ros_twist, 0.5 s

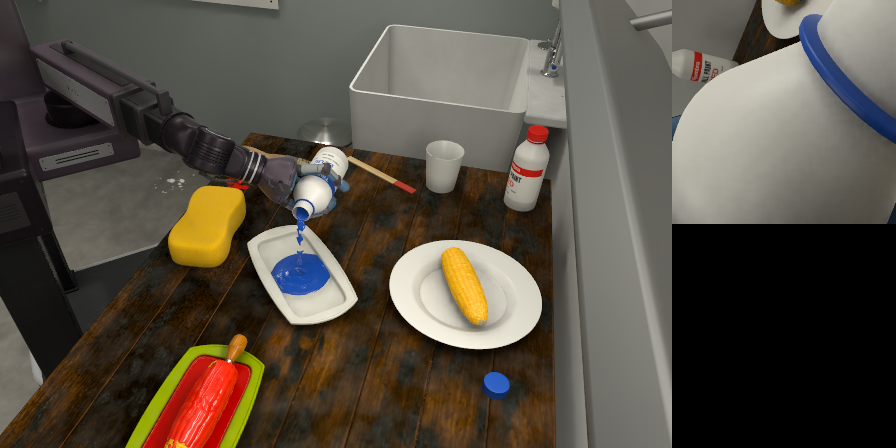R 420 -609 105, 79 -43 -44, -32 32 -89, 23, tips 0 -39 145, 5 6 139, -7 10 140. Camera 11 -1362 741, 37 68 -63, 88 -48 1

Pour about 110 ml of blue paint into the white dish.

twist: {linear: {x: -0.001, y: -0.002, z: -0.002}, angular: {x: 0.02, y: -0.01, z: -0.02}}
gripper: {position: 0.008}
thumb: {thumb_x: 0.000, thumb_y: 0.000, thumb_z: 0.000}
index: {index_x: 0.000, index_y: 0.000, index_z: 0.000}
middle: {middle_x: 0.000, middle_y: 0.000, middle_z: 0.000}
